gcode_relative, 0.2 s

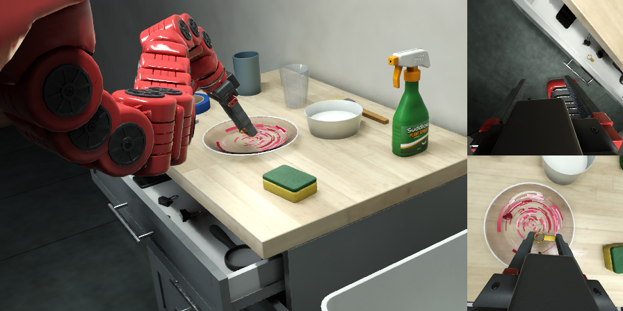R 763 -213 199, 32 -34 -89, -71 -70 2, 45. L 683 202 267, 0 0 -100, 0 -100 0, 80. Camera -449 -574 730, 86 28 -43, 27 -96 -10

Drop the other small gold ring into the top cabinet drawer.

T1 G91 G1 X-32.8 Y33.9 Z3.7 A1.2 B1.2 C0.1 S35.7
T2 G91 G1 X0.2 Y-0.7 Z0.0
